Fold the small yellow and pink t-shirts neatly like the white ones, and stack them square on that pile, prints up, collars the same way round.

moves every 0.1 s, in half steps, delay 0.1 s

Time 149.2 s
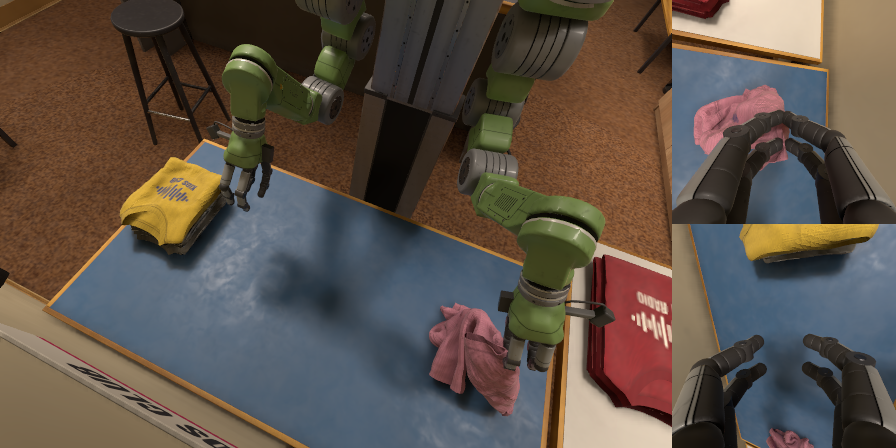C558 R466649359486594469537534586043t519470647i518530647m482529647r482470647e505640429 L589640275514589456461464415000t518503647i518494649m482493648r482508648e592630363

L473434521488504516500
L473434521487504516500
L473436521487504516500
L471438522488504516500
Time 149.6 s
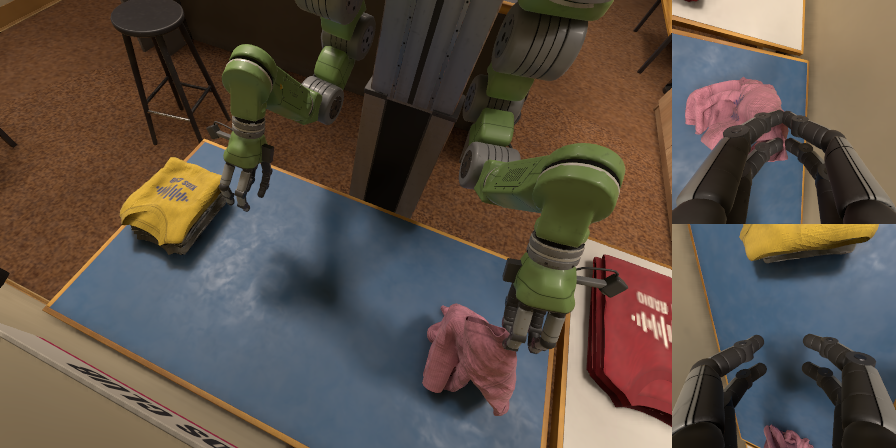C558 R466649359486594469537534586043t519470647i518530647m482529647r482470647e505640429 L583626279503585448464452420000t518503647i518494649m482493648r482508648e593627365

L468438524487506516500
L464438525487506516500
L462440527487506514500
L460440526487506514500
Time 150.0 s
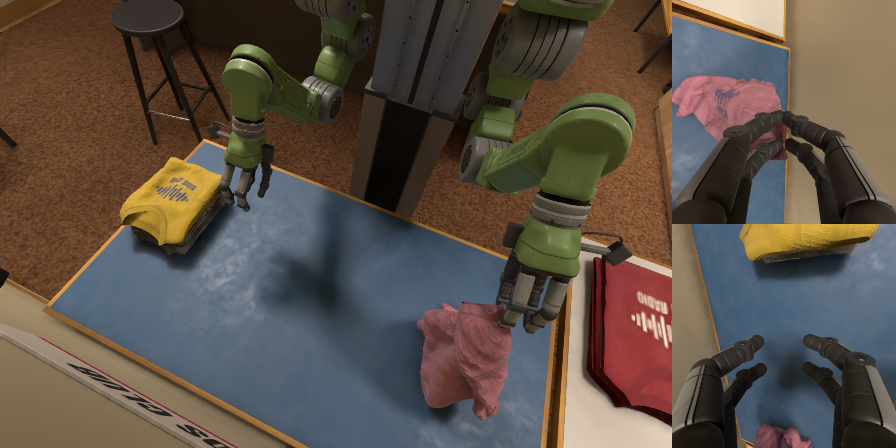C558 R466649359486594469537534586043t519470647i518530647m482529647r482470647e505640429 L575613284492579440467441427000t518503647i518494649m482493648r482508648e592625366

L460440526488506516500
L460442526488508516500
L462444525487508514500
L463446523487506514500
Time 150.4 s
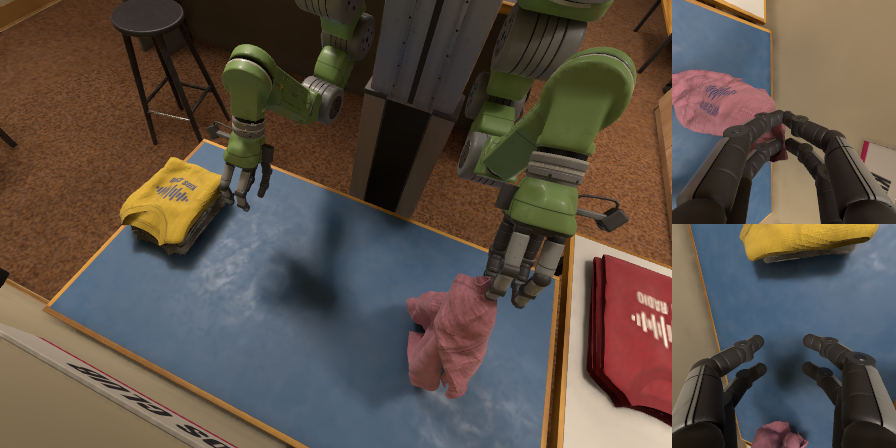C558 R466649359486594469537534586043t519470647i518530647m482529647r482470647e505640429 L566600289481572434470431434000t518503647i518494649m482493648r482508648e590622366

L464446523489504512500e482490486
L465448521490504510500
L463448521490506508500
L463450519490506508500
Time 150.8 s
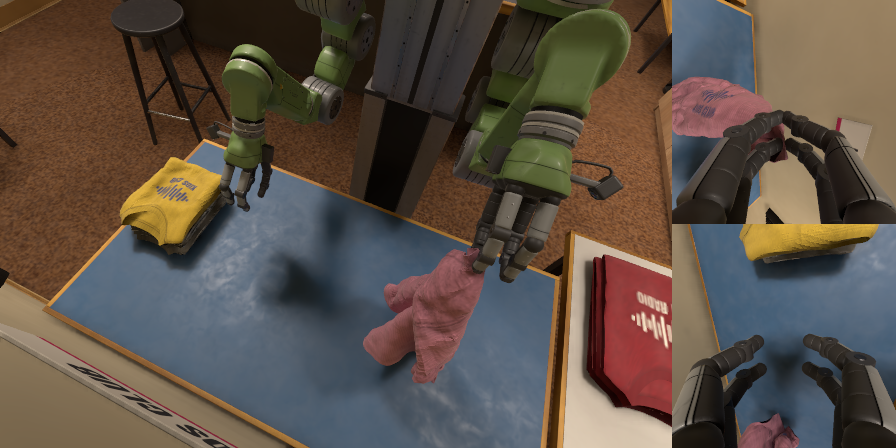C558 R466649359486594469537534586043t519470647i518530647m482529647r482470647e505640429 L558589293473565429474424441000t518503647i518494649m482493648r482508648e587620364

L465454519490504510500
L470462516490504508500
L479472512493502505500
L491484506
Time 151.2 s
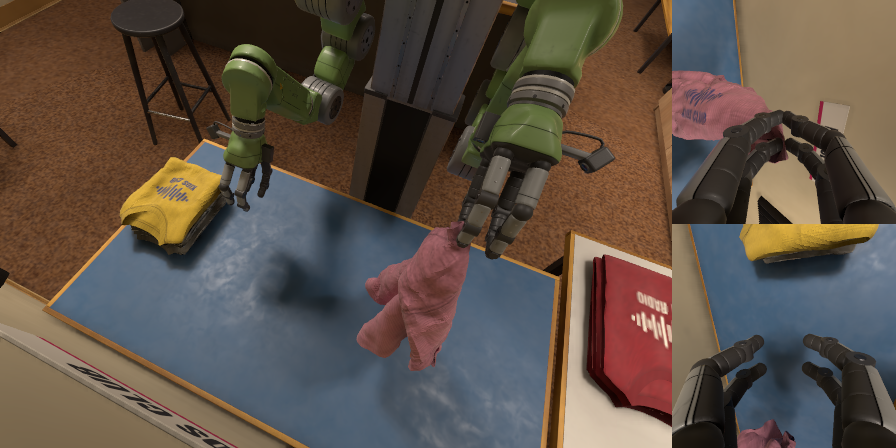C558 R466649359486594469537534586043t519470647i518530647m482529647r482470647e505640429 L551580296467558426476419447000t518503647i518494649m482493648r482508648e583617363

hold
L502498502500502502500
hold
L502498502500500500500
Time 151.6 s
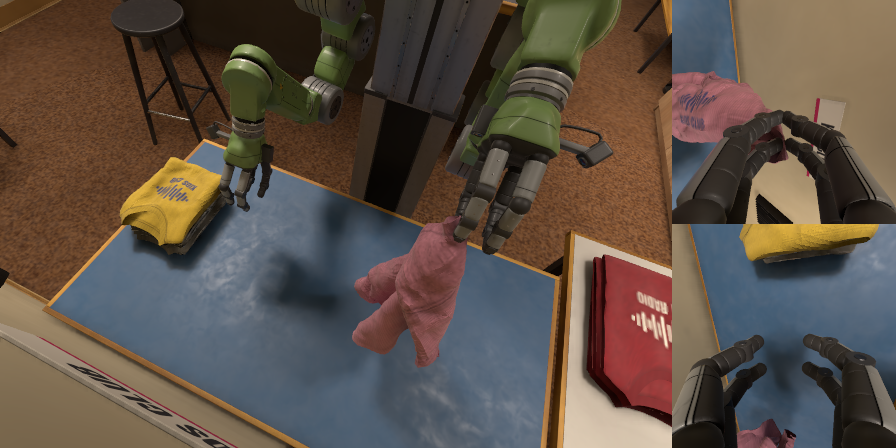C558 R466649359486594469537534586043t519470647i518530647m482529647r482470647e505640429 L550579296466557425477418448000t518503647i518494649m482493648r482508648e582617363

hold
L502500502
hold
hold
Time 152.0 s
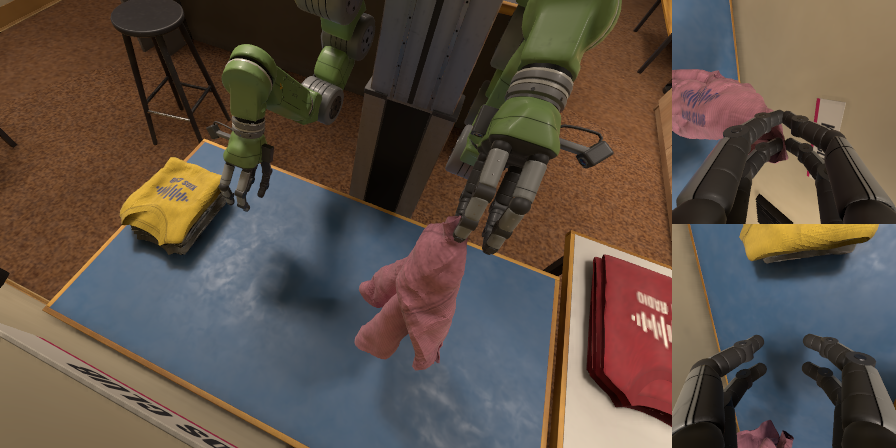C558 R466649359486594469537534586043t519470647i518530647m482529647r482470647e505640429 L550579296467558425477418447000t518503647i518494649m482493648r482508648e582617363

hold
hold
hold
hold
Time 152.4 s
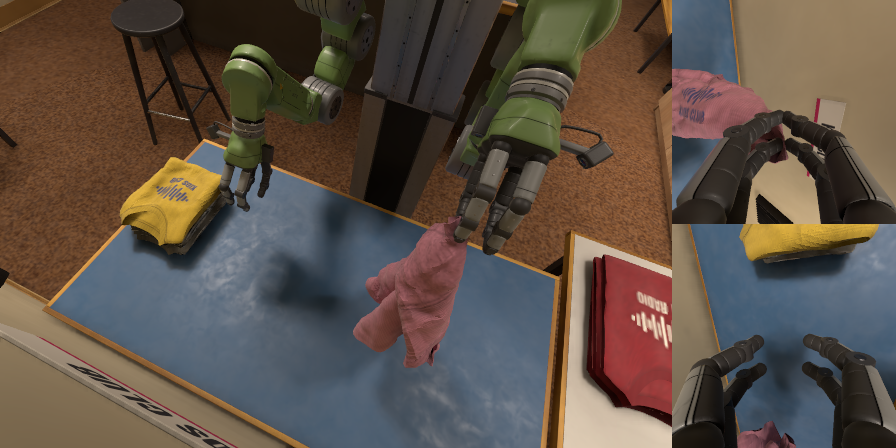C558 R466649359486594469537534586043t519470647i518530647m482529647r482470647e505640429 L550579296467558425477418447000t518503647i518494649m482493648r482508648e582617363

hold
hold
hold
hold
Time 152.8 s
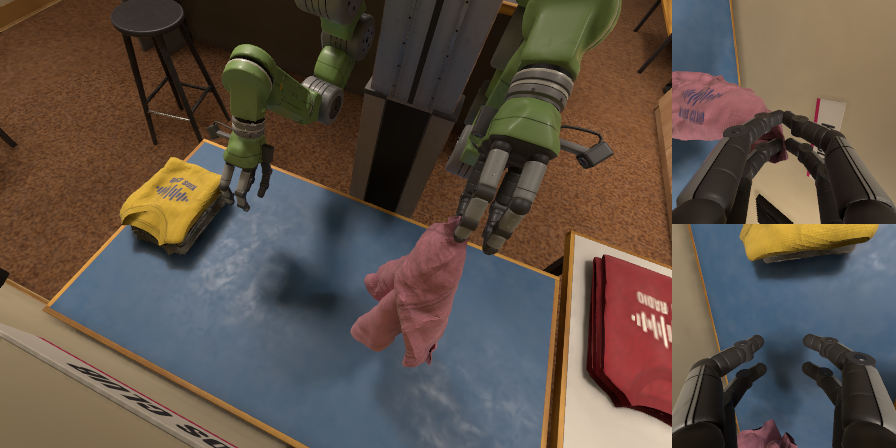C558 R466649359486594469537534586043t519470647i518530647m482529647r482470647e505640429 L550579296467558425477418447000t518503647i518494649m482493648r482508648e582617363

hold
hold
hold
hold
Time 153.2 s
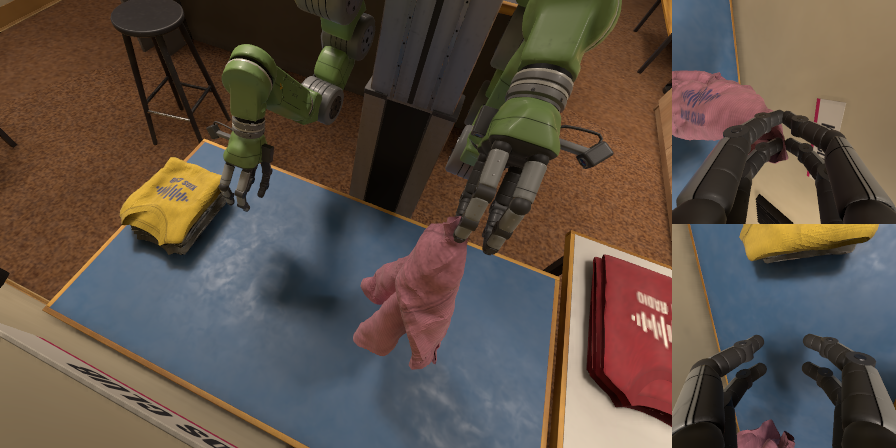C558 R466649359486594469537534586043t519470647i518530647m482529647r482470647e505640429 L550579296467558425477418447000t518503647i518494649m482493648r482508648e582617363

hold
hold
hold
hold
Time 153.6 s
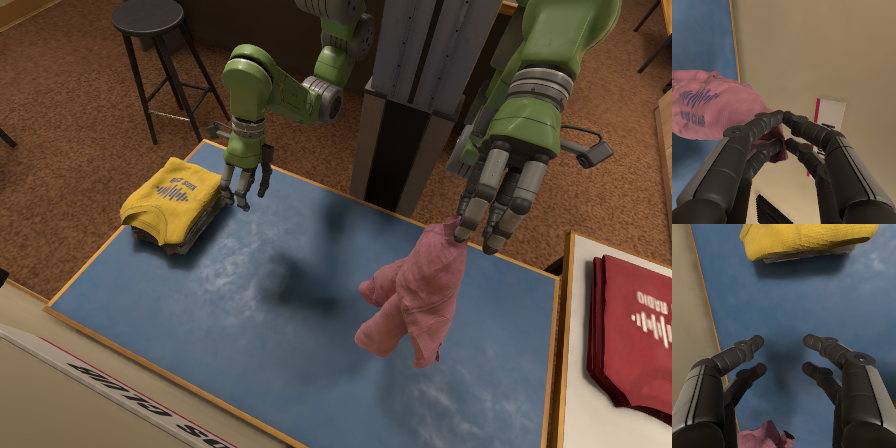C558 R466649359486594469537534586043t519470647i518530647m482529647r482470647e505640429 L550579296467558425477418447000t518503647i518494649m482493648r482508648e582617363

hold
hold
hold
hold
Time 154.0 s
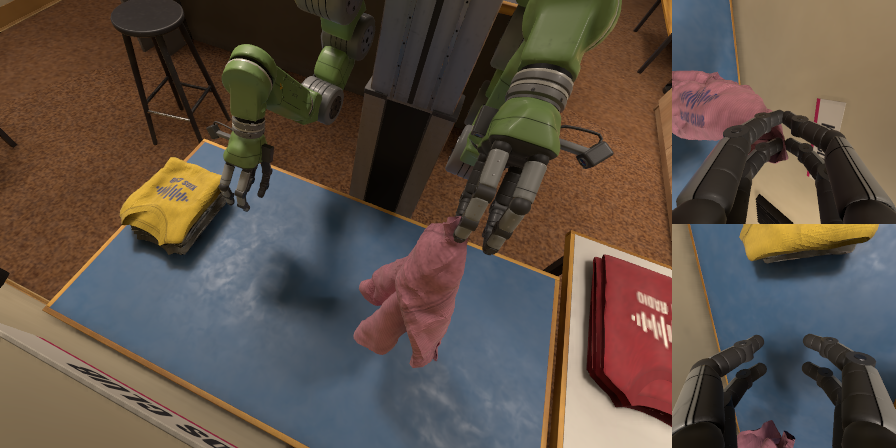C558 R466649359486594469537534586043t519470647i518530647m482529647r482470647e505640429 L550579296467558425477418447000t518503647i518494649m482493648r482508648e582617363

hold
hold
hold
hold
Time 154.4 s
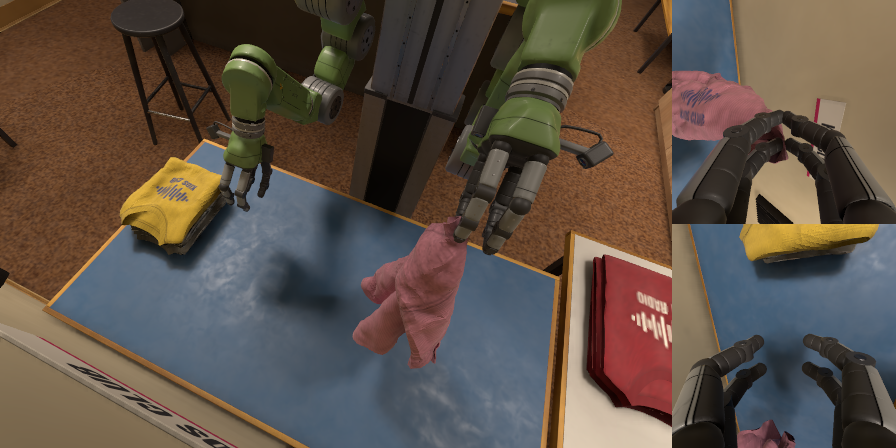C558 R466649359486594469537534586043t519470647i518530647m482529647r482470647e505640429 L550579296467558425477418447000t518503647i518494649m482493648r482508648e582617363

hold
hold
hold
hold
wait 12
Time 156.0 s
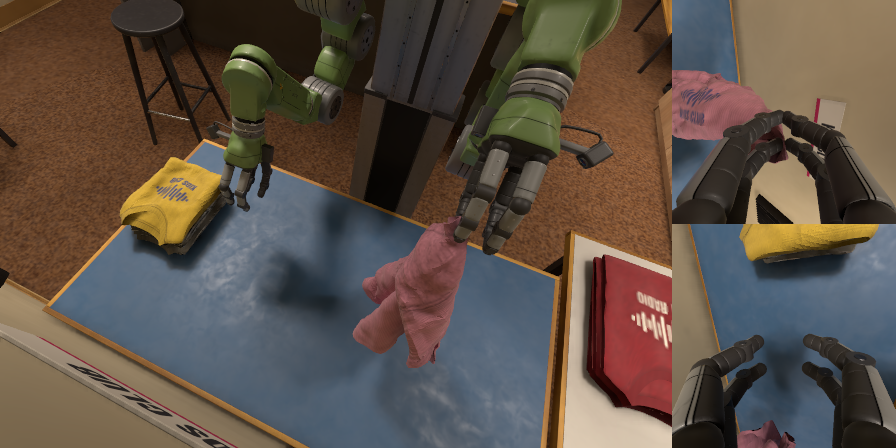C558 R466649359486594469537534586043t519470647i518530647m482529647r482470647e505640429 L550579296467558425477418447000t518503647i518494649m482493648r482508648e582617363

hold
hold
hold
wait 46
R509502494499500494500
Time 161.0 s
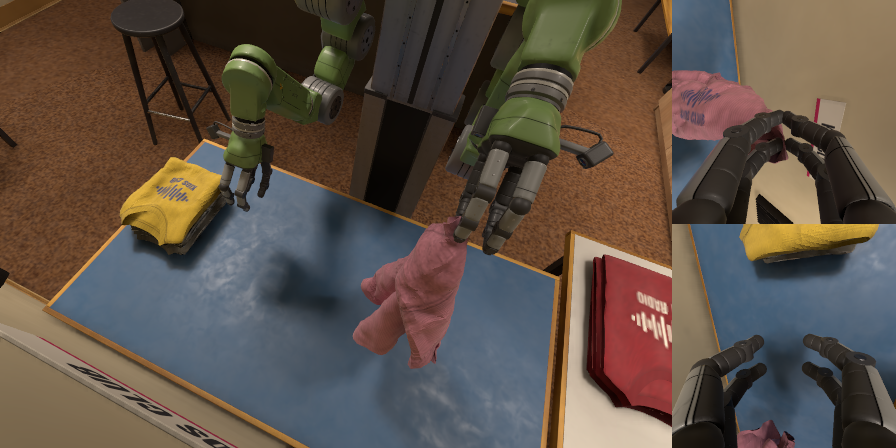C558 R466649359486594469537534586043t519470647i518530647m482529647r482470647e505640429 L550579296467558425477418447000t518503647i518494649m482493648r482508648e582617363

R517504485497502487500
R526508475494502480500e492498488 L502498502
R533510468493502474500e491500486
R536512467494504470500e487506483
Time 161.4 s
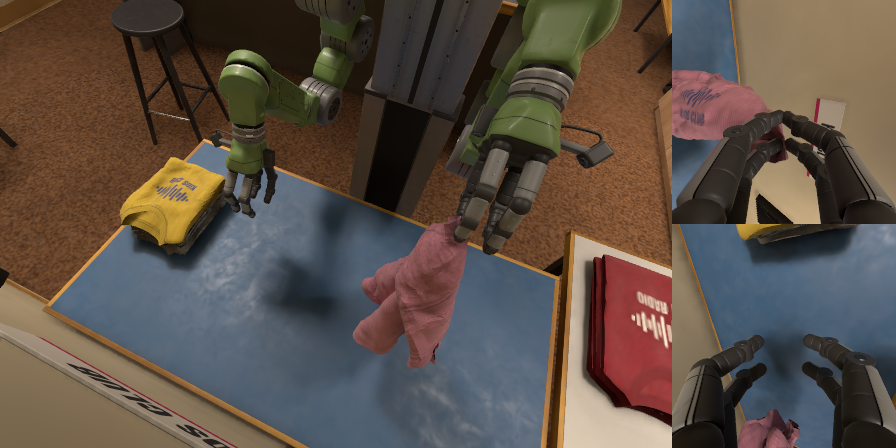C558 R471651354496594467542532585043t519470647i518530647m482529647r482470647e504640427 L550579296467557425477418448000t518503647i518494649m482493648r482508648e582617363

R536512467492504470500
R536512467492502470500
R533512468492502470500
R533512468492504470500
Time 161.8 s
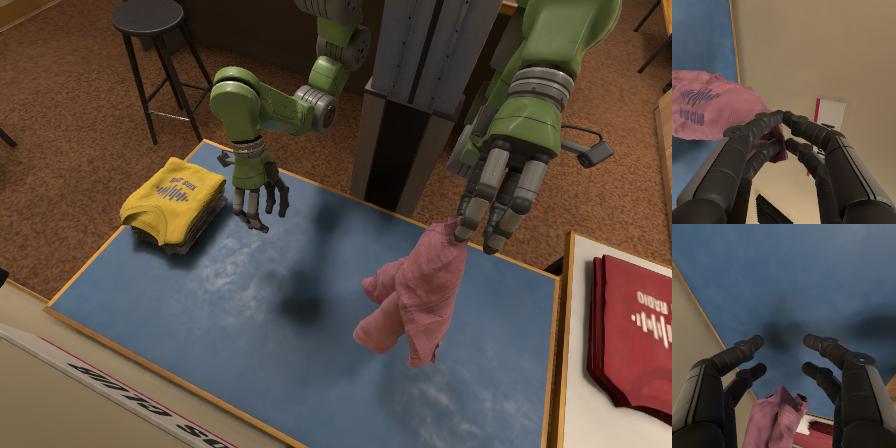C558 R479654347516591462550525583043t519470647i518530647m482529647r482470647e501643423 L550579296467558425477418448000t518503647i518494649m482493648r482508648e582617363

R533512470492504472500
R533512470492504472500
R532512472490504471500
R527510477491504476500
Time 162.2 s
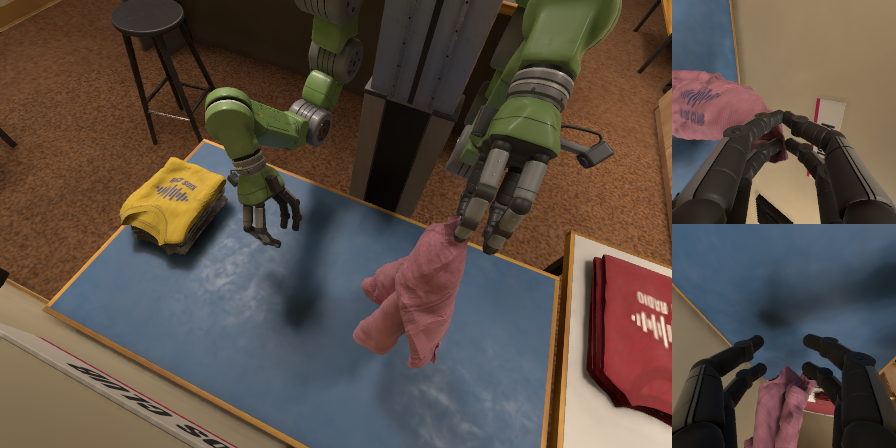C558 R486657339533584456558519580043t519470647i518530647m482529647r482470647e498650419 L550579296467558425477418447000t518503647i518494649m482493648r482508648e582617363

R525510481490504480500
R522508484490504481500
R514504491492504488500
Re492522488
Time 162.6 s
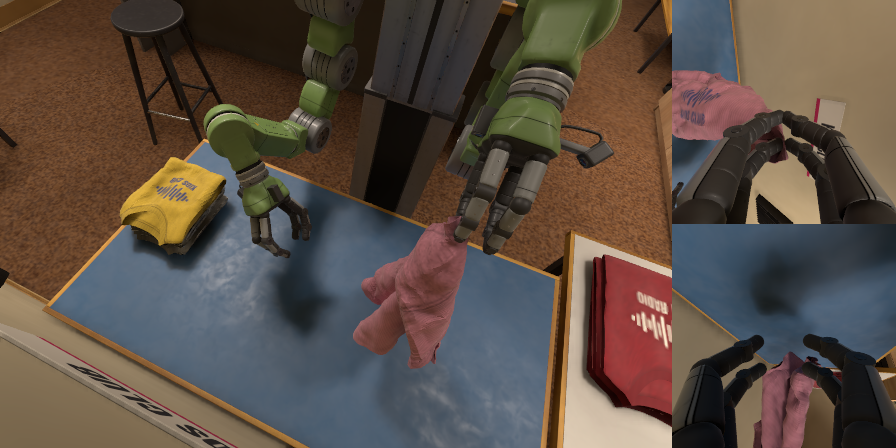C558 R491658335544575450563515577043t519470647i518530647m482529647r482470647e498656419 L550579296467557425477418448000t518503647i518494649m482493648r482508648e582617363

hold
hold
hold
hold
hold
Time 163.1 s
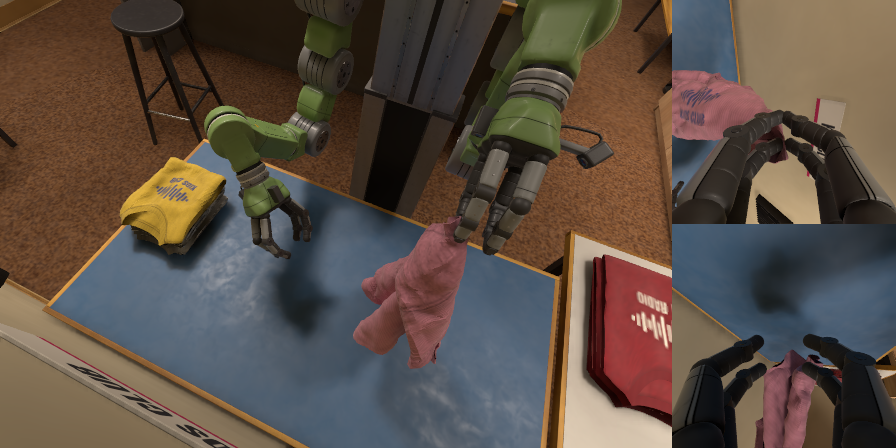C558 R491659335544574449563515576043t519470647i518530647m482529647r482470647e498658418 L550579296467558425477418447000t518503647i518494649m482493648r482508648e582617363

hold
hold
hold
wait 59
R505502497503498505500t500501500 L508506500
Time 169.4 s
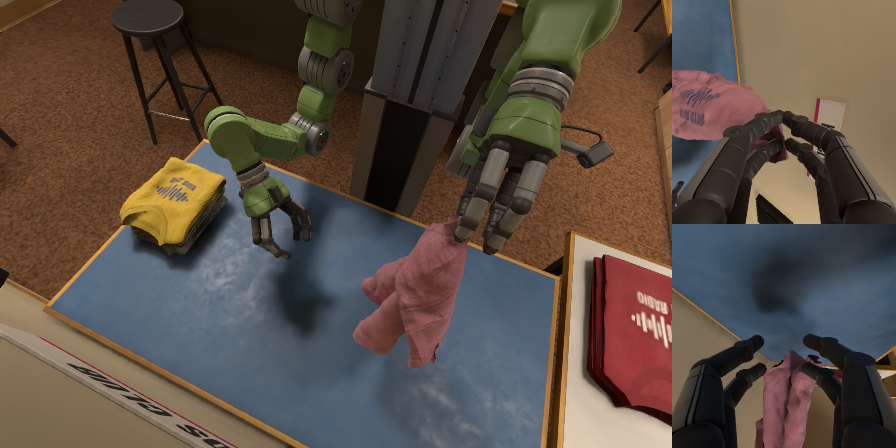C558 R491659335544574449563515576043t519470647i518530647m482529647r482470647e498658418 L550579296467558425477418447000t518503647i518494649m482493648r482508648e582617363

R510504492508496510500 L515516497502500498500
R516506483513494517500 L524528495507500497500
R521510480516492522500 L528538492509500498500
R523510478518490522500 L533540489509500498500
